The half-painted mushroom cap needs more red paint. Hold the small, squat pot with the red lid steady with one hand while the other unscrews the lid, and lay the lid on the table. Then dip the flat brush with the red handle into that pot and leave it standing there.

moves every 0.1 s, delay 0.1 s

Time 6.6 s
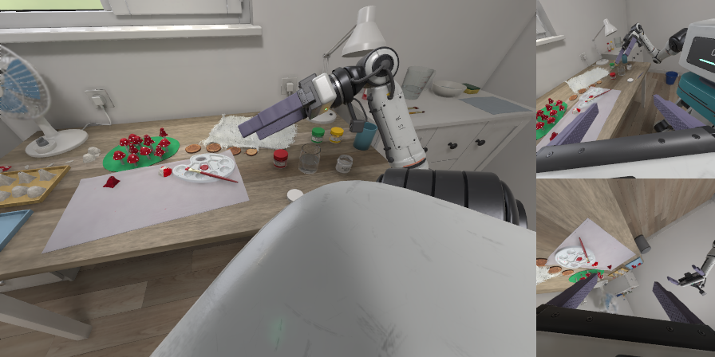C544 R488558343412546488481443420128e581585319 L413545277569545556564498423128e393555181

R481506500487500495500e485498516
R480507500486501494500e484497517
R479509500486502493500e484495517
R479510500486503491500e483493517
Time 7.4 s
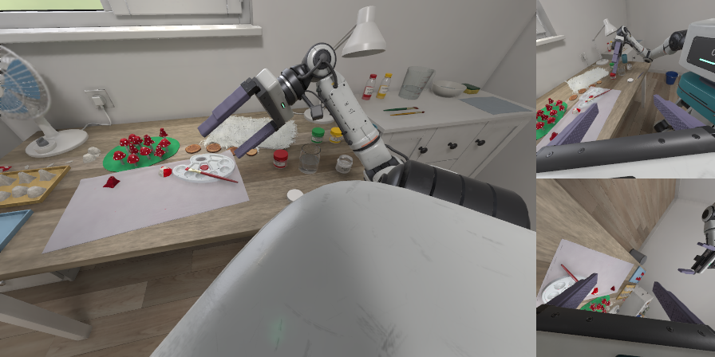C544 R470566344424558471458422453128e567578335 L413546277569545556564498423128e393555181

R486515507489510484500e487484515
R489517510490511483500e487482515
R493518513491513482500e490482513
R497517515492516482500e493481511
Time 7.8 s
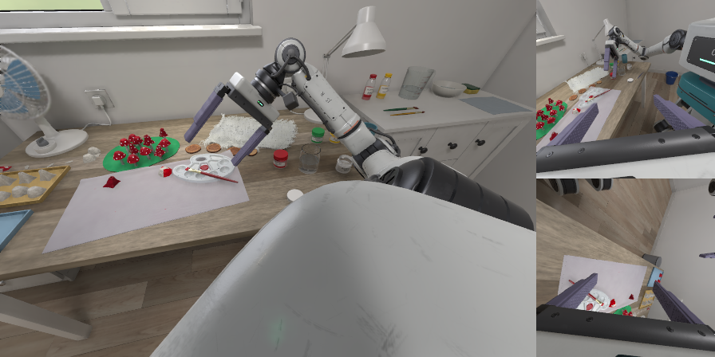C544 R464573348437572471433430474128e561569342 L413546277569545556564498423128e393555181

R501517518493517482500e494480510
R505517522494519482500e495479509
R510517525495521483500e499479507
R515516527496522483500e502479505
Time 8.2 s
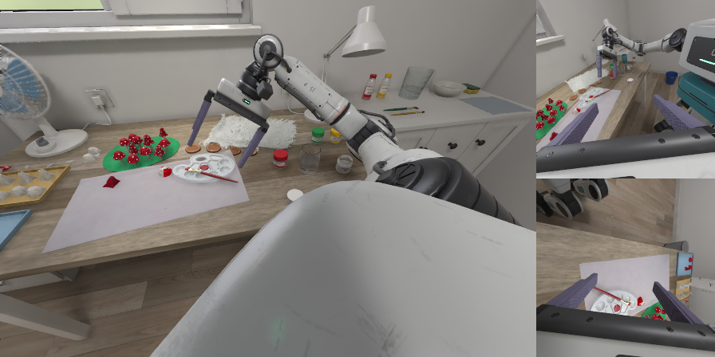C544 R466581356452585478413451503128e559560346 L413545277569545556564498423128e393555181

R518515528496523484500e500479505
R521513529497524485500e503481503
R525512530498524486500e505481502
R528511529499524486500e505484501
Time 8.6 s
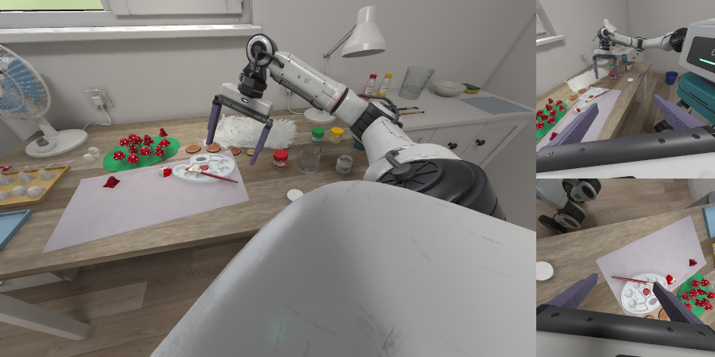C544 R475588369467594487411474538128e560551348 L413546277569545556564498423128e393555181

R530509528500524487500e506486500
R531508526500523489500e508486499
R531507524500522490500e507488499
R530506521500521491500e506490499
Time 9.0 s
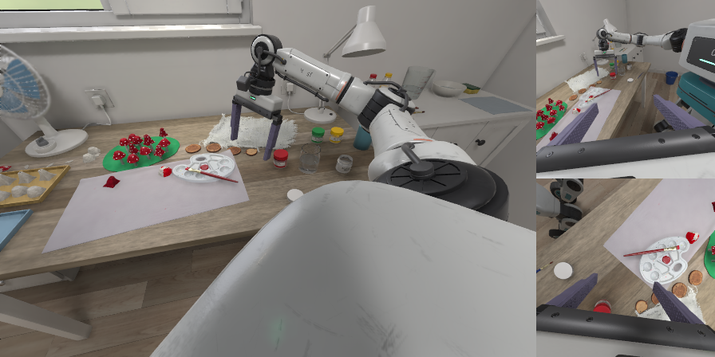C544 R488592381482598495428490569128e562545347 L413545277569545556564498423128e393555181

R530505519501519492500e507493498
R528505516501517493500e506494499
R526505514500516494500e505495499
R523503512500514495500e505496499
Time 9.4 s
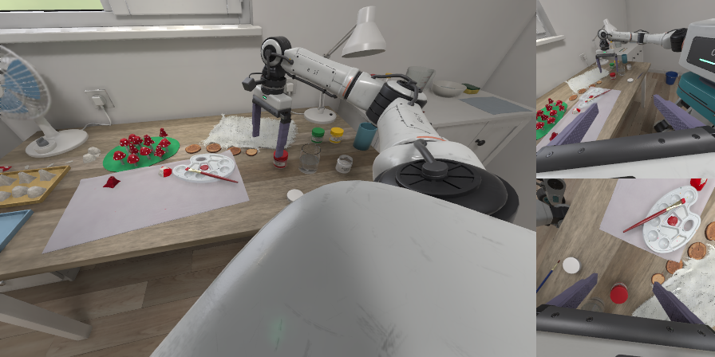C544 R501594389493600499450497587128e565543346 L413546277569545556564498423128e393555181

R519503509501511495500e504497499
R516502507501509496500e503498499
R512502505500507497500e503499499
R508501503500504498500e503499499
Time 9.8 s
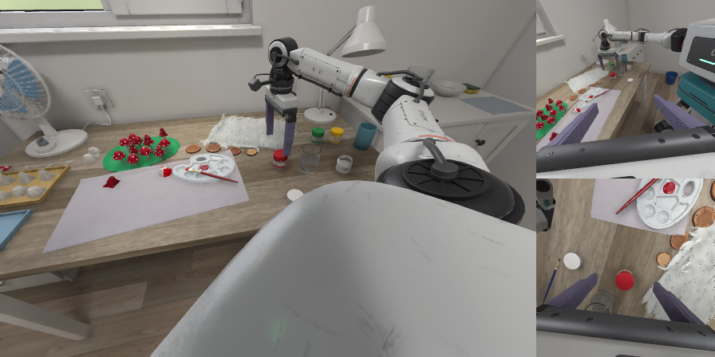C544 R510595393499600500465500594128e567542346 L413546277569545556564498423128e393555181

R503500501500502499500e501499500
R500500500
hold
hold
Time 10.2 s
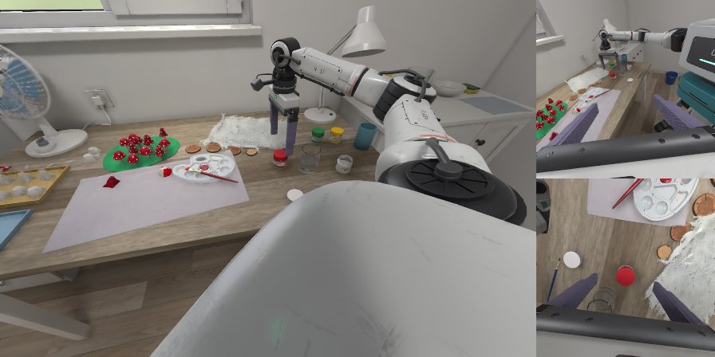C544 R511595394500600500468500595128e567541346 L413546277569545556564498423128e393555181

hold
R500506500500500500460
R501514500500500500460
R502518501500500500460
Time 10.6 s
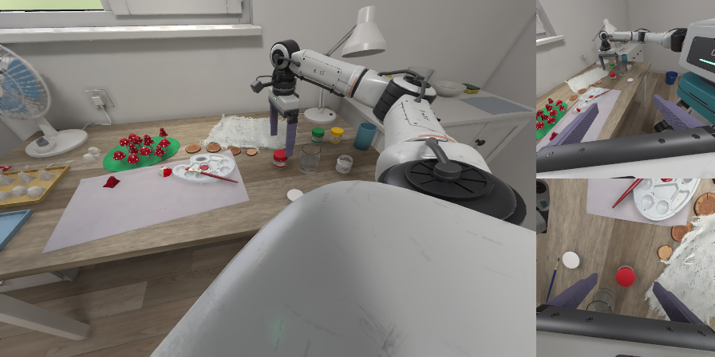C544 R511598393500600500468500595115e567542345 L413546277569545556564498423128e393555181

R501519501500500500461
R501517501
R501514500
R500512500
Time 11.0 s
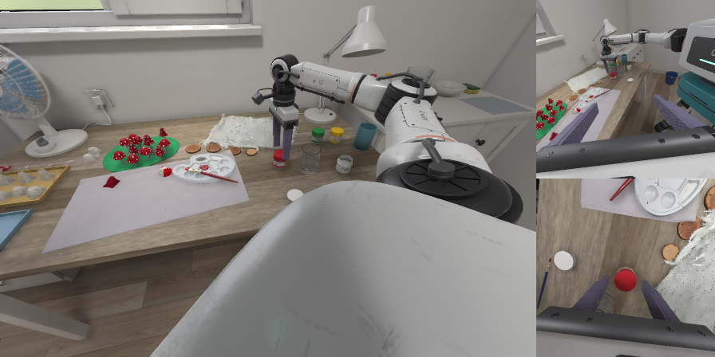C544 R512606394501600500468500595076e568542345 L413546277569545556564498423128e393555181

R500510500
R500506500
hold
hold
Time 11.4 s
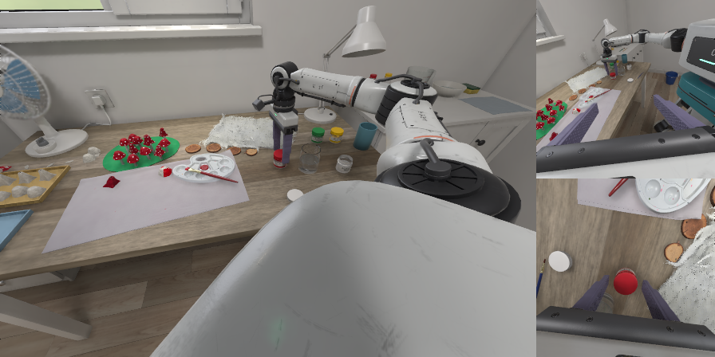C544 R511609394500600500468500595076e568543345 L413546277569545556564498423128e393555181

R500500500500500500460 L500500500500500500460
R500500500500500500460 L500500500500500500460
R500500500500500500460 L500500500500500500460
hold
R500500500500500500460 L500500500500500500467
R500500500500500500460
